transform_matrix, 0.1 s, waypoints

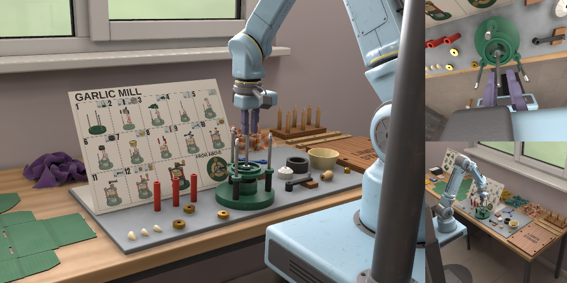R 479 45 954, 0 0 -100, 3 -100 0, 17. Base. Camera -412 693 1252, 81 -50 -29, -52 -85 1
matrix: 0.999 0.033 0.001 0.479 0.033 -0.999 0.003 0.045 0.002 -0.003 -1.000 0.954; gripper: 0.017
base: 0.000 0.000 0.000

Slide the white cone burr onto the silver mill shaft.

matrix: 0.999 0.033 0.000 0.479 0.033 -0.999 0.003 0.046 0.000 -0.003 -1.000 0.965
base: 0.000 -0.001 0.000
